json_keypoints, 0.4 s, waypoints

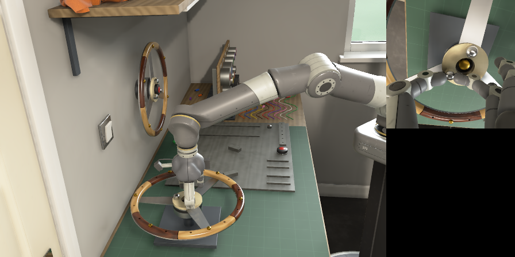R 743 -249 131, -2 -3 -100, -59 -81 3, 12, tips 0 -20 158, 30 94 176, 0 15 160, -30 95 176. Base. Camera 1310 634 879, -50 -75 -43, -81 58 -6
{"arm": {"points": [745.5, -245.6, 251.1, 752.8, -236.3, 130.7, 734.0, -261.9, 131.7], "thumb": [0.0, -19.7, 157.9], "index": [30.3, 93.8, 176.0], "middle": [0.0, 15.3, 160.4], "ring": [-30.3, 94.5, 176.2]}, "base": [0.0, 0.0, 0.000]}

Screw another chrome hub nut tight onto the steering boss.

{"arm": {"points": [747.1, -248.3, 251.0, 753.2, -248.2, 130.7, 733.3, -249.4, 131.3], "thumb": [0.0, -14.2, 154.8], "index": [30.3, 94.0, 175.9], "middle": [0.0, 8.0, 157.0], "ring": [-30.3, 95.0, 176.2]}}
